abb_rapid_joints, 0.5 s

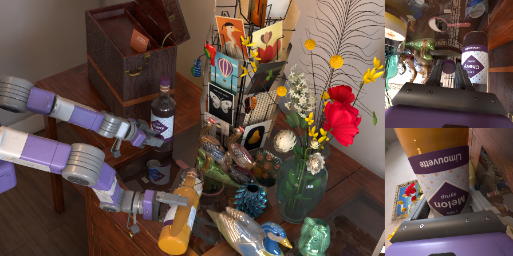R joints 52 75 16 90 -3 -90 -111, 506 -536 108, 63 -77 0, 9 7 -99, 86. L joints -57 103 -50 50 -22 11 74, 632 -247 134, 80 -14 -59, 21 98 5, 32. Torso joints 333. Camera -351 -1406 1450, 54 55 -64, 75 -66 7
T_ROB_R: MoveAbsJ [51.9,75.2,15.7,90.0,-2.9,-90.0,-111.2], vmax, fine, tool0;
T_ROB_R: g_MoveTo 86.4;
T_ROB_L: MoveAbsJ [-57.1,102.6,-49.9,49.9,-21.8,11.0,73.8], vmax, fine, tool0;
T_ROB_L: g_MoveTo 32.2;
Set_torso [332.6];

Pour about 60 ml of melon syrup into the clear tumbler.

T_ROB_R: MoveAbsJ [52.3,74.6,16.2,91.0,-3.2,-90.4,-112.7], vmax, fine, tool0;
T_ROB_R: g_MoveTo 78.9;
T_ROB_L: MoveAbsJ [-57.5,102.4,-50.1,50.7,-21.7,10.5,74.1], vmax, fine, tool0;
T_ROB_L: g_MoveTo 24.4;
